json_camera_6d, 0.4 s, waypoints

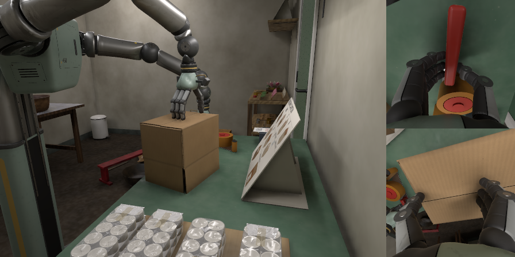R -11 -62 951, 3 96 26, -66 22 -72, 110, tips 0 -64 145, 23 63 146, 0 63 146, -23 63 147. L 57 44 1338, 2 96 27, 62 -22 75, 16, tips 0 18 145, 23 -16 146, 0 -16 146, -23 -16 146. Base. Camera 427, -3 -96 -26
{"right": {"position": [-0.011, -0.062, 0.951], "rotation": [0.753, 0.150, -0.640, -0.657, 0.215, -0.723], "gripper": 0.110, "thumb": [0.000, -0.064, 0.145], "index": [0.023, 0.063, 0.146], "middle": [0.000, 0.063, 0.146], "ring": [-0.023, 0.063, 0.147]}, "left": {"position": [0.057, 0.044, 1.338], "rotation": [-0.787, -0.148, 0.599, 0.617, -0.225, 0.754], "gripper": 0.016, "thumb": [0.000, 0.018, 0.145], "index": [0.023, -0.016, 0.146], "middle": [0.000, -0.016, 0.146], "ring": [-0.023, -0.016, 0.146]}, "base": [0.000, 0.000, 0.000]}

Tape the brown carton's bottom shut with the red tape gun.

{"right": {"position": [-0.011, -0.055, 0.952], "rotation": [0.753, 0.152, -0.641, -0.658, 0.217, -0.721], "gripper": 0.110, "thumb": [0.000, -0.065, 0.145], "index": [0.023, 0.060, 0.147], "middle": [0.000, 0.063, 0.147], "ring": [-0.023, 0.063, 0.147]}, "left": {"position": [0.048, 0.036, 1.327], "rotation": [-0.856, -0.106, 0.506, 0.514, -0.075, 0.854], "gripper": 0.001, "thumb": [0.000, -0.007, 0.132], "index": [0.023, -0.003, 0.142], "middle": [0.000, -0.003, 0.141], "ring": [-0.023, -0.002, 0.141]}, "base": [0.000, 0.000, 0.000]}
